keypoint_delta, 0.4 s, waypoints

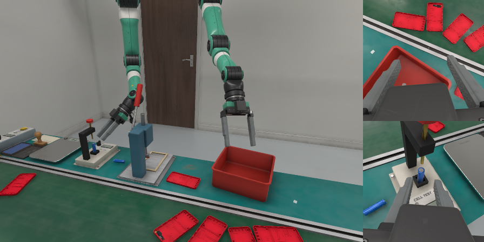R -363 414 872, -58 62 -53, -68 0 74, 36. L 195 317 621, 5 82 -57, -98 -7 -19, 80. Base. Camera 1274, 0 36 93, 100 0 0

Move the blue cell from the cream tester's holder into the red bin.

R479527475498499503504499496 L500500500
